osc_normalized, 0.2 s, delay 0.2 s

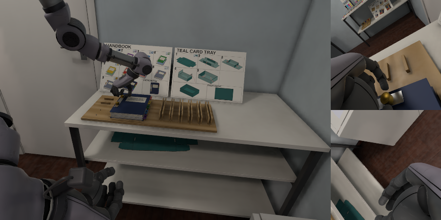R 273 -207 183, 37 90 -23, 26 -34 -91, 16, tips 15 31 124, 22 62 125, 5 62 125, -12 63 122, -31 63 109. L 309 448 54, 0 0 -100, 100 -7 0, 12, tips 15 -27 108, 23 -65 109, 5 -43 74, -11 -40 66, -27 -38 59. Base. Camera 297 -485 491, 23 85 -48, 97 -23 5

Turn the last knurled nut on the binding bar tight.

[0.000, 0.000, 0.000, 0.000, 0.000, 0.000, 0.67, 0.000, 0.000, 0.000, 0.000, 0.000, 0.000, 0.000, 0.000, 0.000, 0.000, 0.000, 0.000, 0.000, 0.000, 0.000, 0.000, 0.000, 0.000, 0.000, 0.000, 0.000, 0.89, 0.000, -0.030, 0.001, -0.003, 0.028, 0.002, 0.000, 0.000, 0.000, 0.000, 0.000, 0.000, 0.000, 0.000, 0.000, 0.000, 0.000, 0.000]
